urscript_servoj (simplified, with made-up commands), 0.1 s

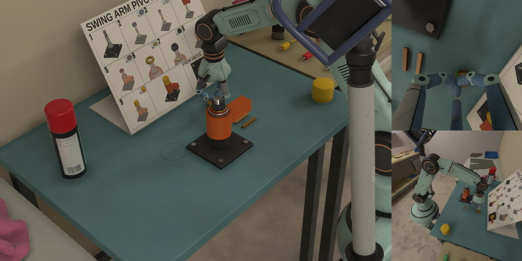R joints -8 21 89 -2 62 18, 505 64 41, 0 -1 -100, 99 -17 0, 0, tips 0 -8 133, 7 4 133, -7 4 133. Torso joints 247. Base. Camera -506 1112 1104, 56 -53 -63, -72 -70 -5
servoj([-0.1329, 0.3614, 1.5464, -0.0369, 1.0762, 0.3190])
rq_move(255)
set_thumb([0.000, -0.008, 0.133])
set_index([0.007, 0.004, 0.133])
set_middle([-0.007, 0.004, 0.133])
set_torso([0.247])
set_base([0.000, 0.000, 0.0000])

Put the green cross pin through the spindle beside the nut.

servoj([-0.1254, 0.3468, 1.5384, -0.0174, 1.0977, 0.2933])
set_thumb([0.000, -0.005, 0.130])
set_index([0.002, 0.001, 0.129])
set_middle([-0.001, 0.001, 0.129])
set_base([0.000, 0.000, -0.0001])
